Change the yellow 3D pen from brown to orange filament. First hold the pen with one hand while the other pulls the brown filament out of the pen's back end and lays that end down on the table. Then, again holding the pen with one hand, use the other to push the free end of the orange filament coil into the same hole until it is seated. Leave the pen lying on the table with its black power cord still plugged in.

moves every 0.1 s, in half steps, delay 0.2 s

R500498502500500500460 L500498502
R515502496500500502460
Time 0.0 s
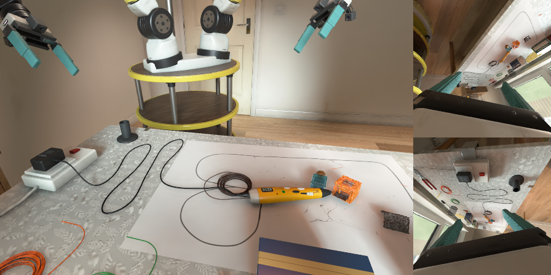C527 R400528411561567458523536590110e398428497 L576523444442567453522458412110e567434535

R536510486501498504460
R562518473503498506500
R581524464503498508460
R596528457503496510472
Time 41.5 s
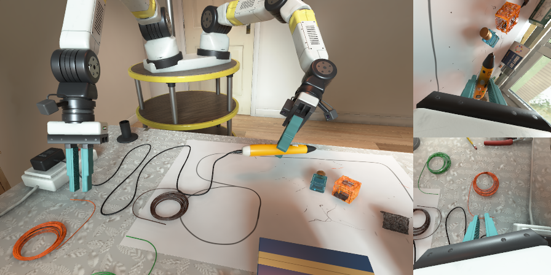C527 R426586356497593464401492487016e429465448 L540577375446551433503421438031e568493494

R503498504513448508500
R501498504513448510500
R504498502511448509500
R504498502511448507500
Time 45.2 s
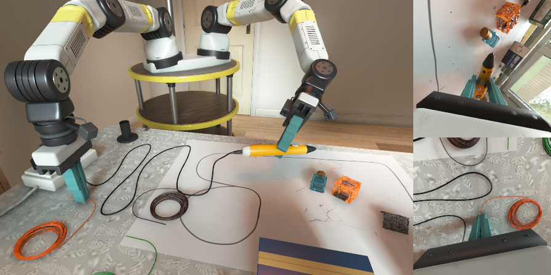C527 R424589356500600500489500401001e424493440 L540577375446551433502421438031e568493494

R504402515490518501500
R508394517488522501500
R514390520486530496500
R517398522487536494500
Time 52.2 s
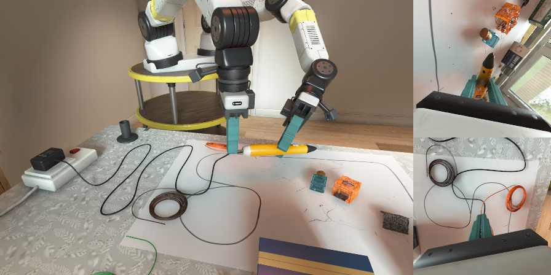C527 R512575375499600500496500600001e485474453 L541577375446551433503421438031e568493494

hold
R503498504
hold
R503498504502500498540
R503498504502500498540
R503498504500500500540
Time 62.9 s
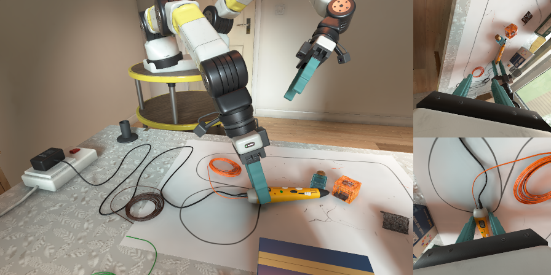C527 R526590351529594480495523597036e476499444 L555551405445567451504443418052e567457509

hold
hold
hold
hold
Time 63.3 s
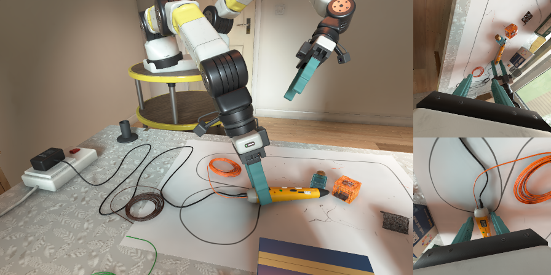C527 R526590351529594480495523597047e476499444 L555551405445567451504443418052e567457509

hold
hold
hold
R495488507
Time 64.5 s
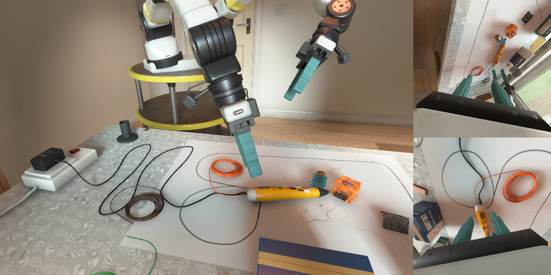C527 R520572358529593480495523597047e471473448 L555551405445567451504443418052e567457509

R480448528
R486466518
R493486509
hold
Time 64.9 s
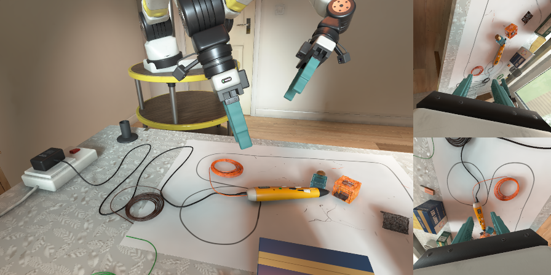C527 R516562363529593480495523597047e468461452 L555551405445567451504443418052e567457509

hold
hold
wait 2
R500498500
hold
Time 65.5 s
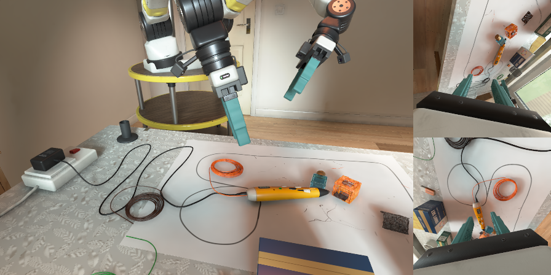C527 R516561363529594480495523597047e468461452 L555551405445567451504443418052e567457509

hold
hold
hold
hold
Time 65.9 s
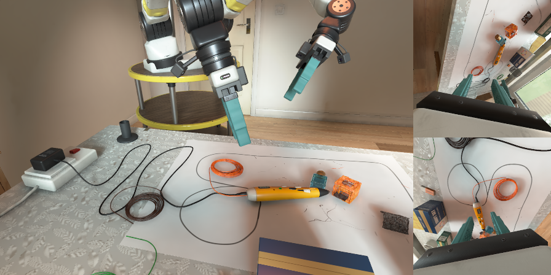C527 R516561363529594480495522597047e468461452 L555551405445567451504443418052e567457509

hold
hold
hold
hold
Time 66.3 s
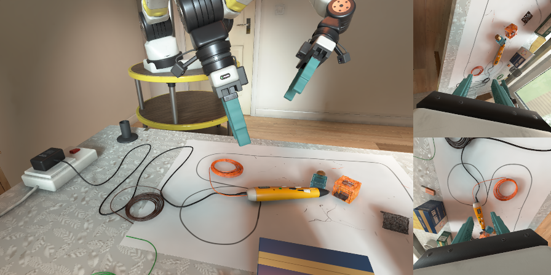C527 R516561363529594480495522597047e468461452 L555551405445567451504443418052e567457509

hold
hold
hold
hold
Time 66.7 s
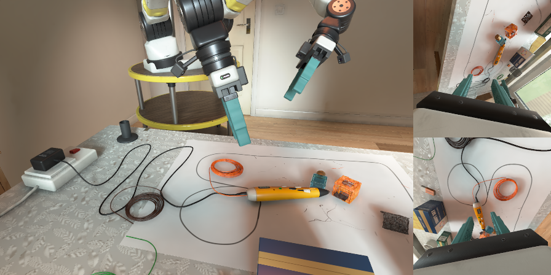C527 R516561363529594480495522597047e468461452 L555551405445567451504443418052e567457509

done
